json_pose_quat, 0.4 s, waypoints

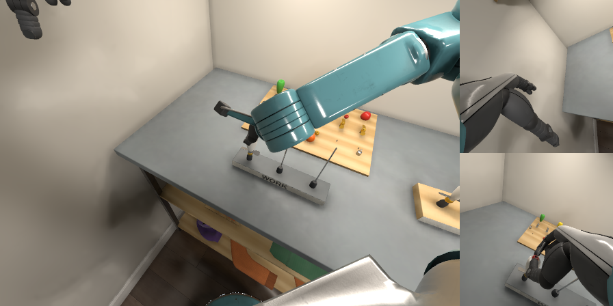R 467 -190 965, 31 20 -93, 65 -76 5, 3, tips 18 33 106, 19 58 109, 6 45 63. L 500 92 1245, 3 14 -99, -100 6 -2, 96, tips 15 12 123, 21 -106 124, 4 -106 125. Base. Head -19 50. Camera 157 -25 1316, 60 -21 -77, -33 -95 0
{"right": {"position": [0.467, -0.190, 0.965], "rotation": [0.041, -0.920, -0.343, -0.186], "gripper": 0.003, "thumb": [0.018, 0.033, 0.106], "index": [0.019, 0.058, 0.109], "middle": [0.006, 0.045, 0.063]}, "left": {"position": [0.500, 0.092, 1.245], "rotation": [0.059, -0.685, 0.725, 0.039], "gripper": 0.096, "thumb": [0.015, 0.012, 0.123], "index": [0.021, -0.106, 0.124], "middle": [0.004, -0.106, 0.125]}, "base": [0.000, 0.000, 0.000], "head": [-0.333, 0.880]}

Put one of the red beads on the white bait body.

{"right": {"position": [0.464, -0.192, 0.977], "gripper": 0.009, "thumb": [0.018, 0.028, 0.107], "index": [0.018, 0.062, 0.108]}, "left": {"rotation": [0.057, -0.686, 0.724, 0.038]}, "head": [-0.330, 0.880]}
